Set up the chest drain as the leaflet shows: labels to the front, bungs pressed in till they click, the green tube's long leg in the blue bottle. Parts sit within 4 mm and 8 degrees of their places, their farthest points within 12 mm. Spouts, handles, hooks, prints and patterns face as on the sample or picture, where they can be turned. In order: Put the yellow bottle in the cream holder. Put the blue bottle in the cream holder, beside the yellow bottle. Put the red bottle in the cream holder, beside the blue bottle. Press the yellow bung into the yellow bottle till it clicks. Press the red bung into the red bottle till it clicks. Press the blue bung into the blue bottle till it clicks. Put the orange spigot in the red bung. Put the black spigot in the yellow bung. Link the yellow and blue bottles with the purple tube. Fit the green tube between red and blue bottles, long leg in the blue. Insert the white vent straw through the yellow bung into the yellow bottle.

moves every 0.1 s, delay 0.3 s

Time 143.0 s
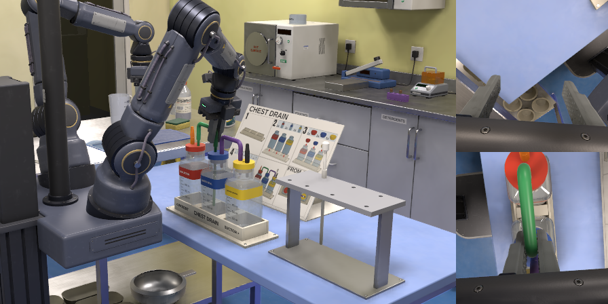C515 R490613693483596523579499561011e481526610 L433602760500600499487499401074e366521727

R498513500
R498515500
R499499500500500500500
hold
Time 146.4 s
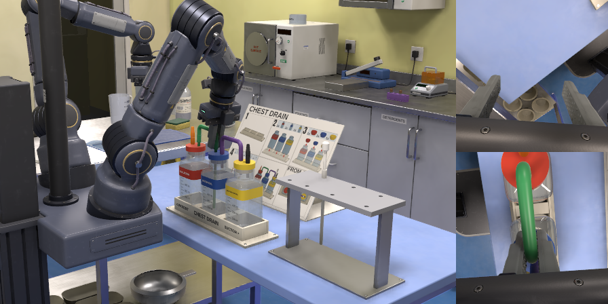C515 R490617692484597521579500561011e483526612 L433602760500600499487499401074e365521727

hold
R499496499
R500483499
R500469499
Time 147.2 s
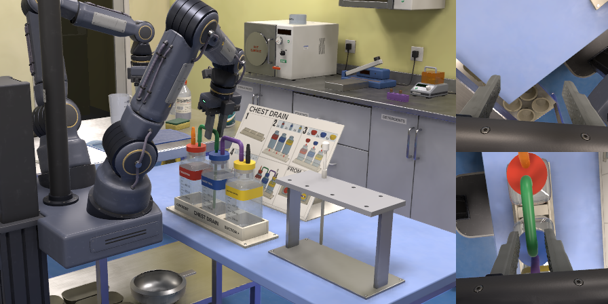C515 R490610693483596522579500561029e480525610 L433602760500600499487499401074e365521727

R492494510489530497500
R491496509489530498500
R491499508490528498500
R492504507491525499500
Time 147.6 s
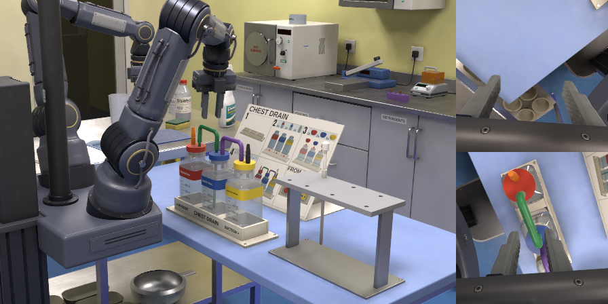C515 R488597695491598516592502538029e476523611 L433602760500600499487499401074e365521727

R495513504494516499500
R497518501498507500500
R498513499
hold
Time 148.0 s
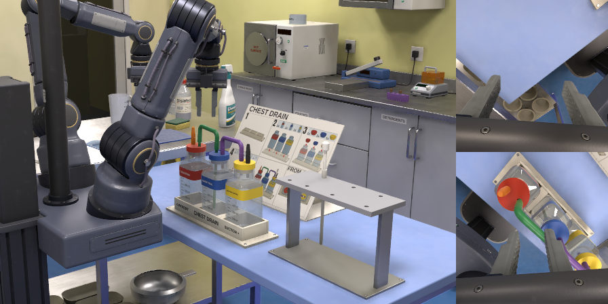C515 R485597700498600502600502494029e479524621 L433602760500600499487499401074e365521727

hold
R499500499
R499500499500500500471
hold
hold
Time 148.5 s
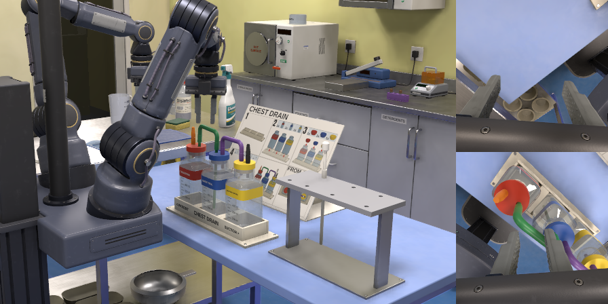C515 R484602700498600501600502491029e480524623 L433602760500600499487499401074e365521727

hold
hold
hold
hold
hold
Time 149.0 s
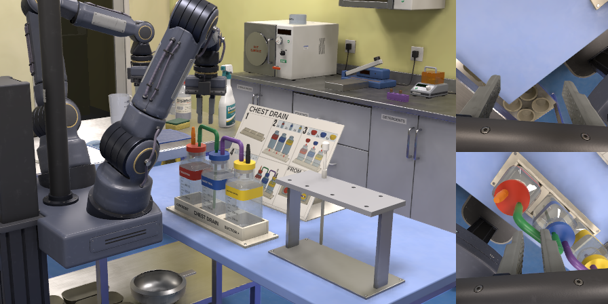C515 R484602700498600501600502491012e480524623 L433602760500600499487499401074e365521727

R500500499
R500503498499500499500
R501507498499500498500
R500508499
R499508499
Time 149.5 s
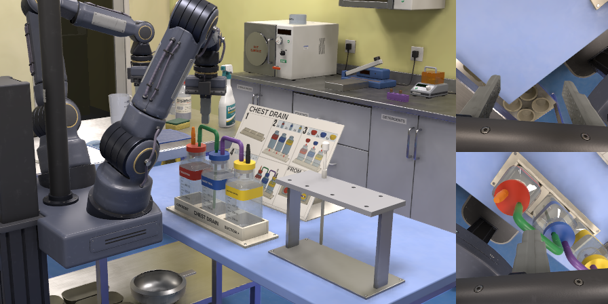C515 R484602700498600501600502491000e480524623 L433602760500600499487499401074e365521727

R500510498
R501511497
R501512497
R500512497
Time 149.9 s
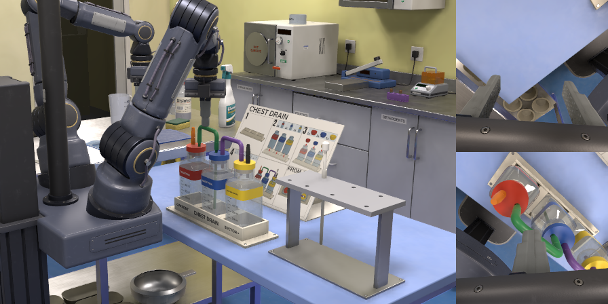C515 R484604700500600501600500491000e481524624 L433602760500600499487499401074e365521727

R500512498
R500515498
hold
hold
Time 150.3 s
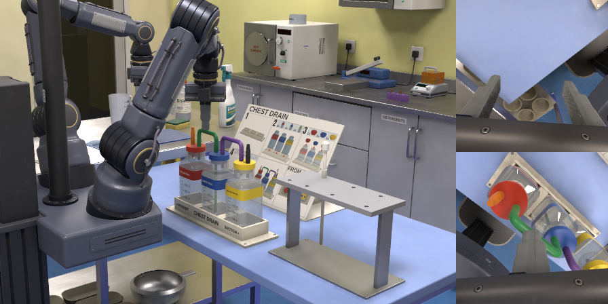C515 R484607700500600501600500491000e481525625 L433602760500600499487499401074e366521727

R501515497
R501514497
R501509497
R501504497
R501498498
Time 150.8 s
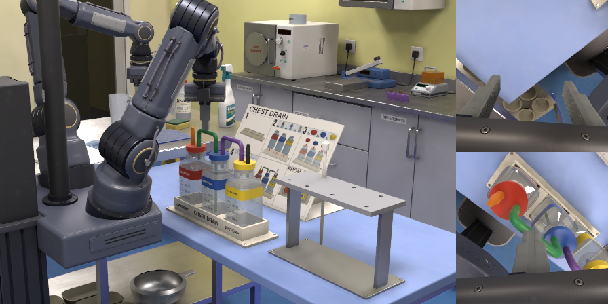C515 R484607700501600501600499491000e481525625 L432602760500600499487499401074e366521727

R500494498
R499494498
hold
hold
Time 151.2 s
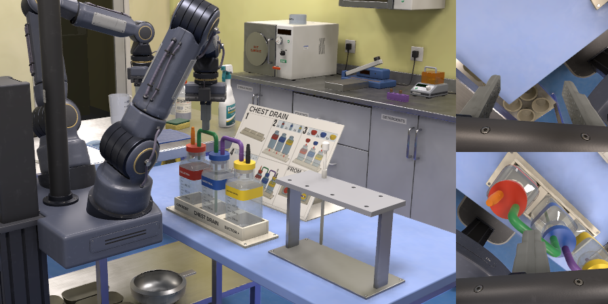C515 R485606700500600500600500491000e481525625 L433602760500600499487499401074e365521727

hold
R509490492500505499536
R520481484501510499500
R533482473503517499500
R544488464504522499500
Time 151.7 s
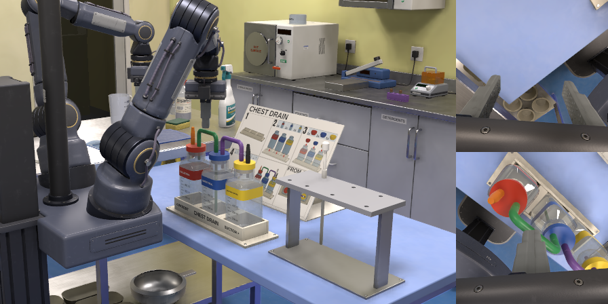C515 R485605699500600500600500491000e481525624 L433602760500600499487499401074e365521727

R551491459504525498500
R551493459503525498500
R552493459503526498500
R552493459503526497500
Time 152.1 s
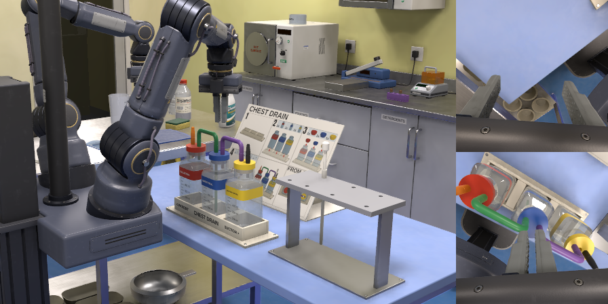C515 R498598689502600503595499468015e476523613 L433602760500600499487499401074e365521727

R552493459503526497500
R552493458502526497500
R551493458502526496500
R550494459502525496500
